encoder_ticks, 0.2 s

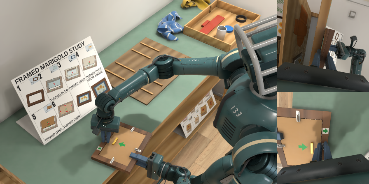R joints 74 18 -82 65 -105 86 -39, 560 -99 830, 0 0 -100, 100 -8 0, 8. L joints 39 23 -100 99 -60 -67 19, 444 -28 809, 92 -39 -1, 1 0 100, 16. Torso joints 370. Base. Camera 424 963 2073, 1 -74 -67, -100 -5 4
2888,2248,1112,2786,852,3024,1608,8,2493,2312,913,3169,1362,1289,2261,16,370,0,0,2048

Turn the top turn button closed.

2897,2261,1091,2809,869,3015,1310,0,2493,2312,915,3170,1366,1289,2260,0,371,0,0,2048
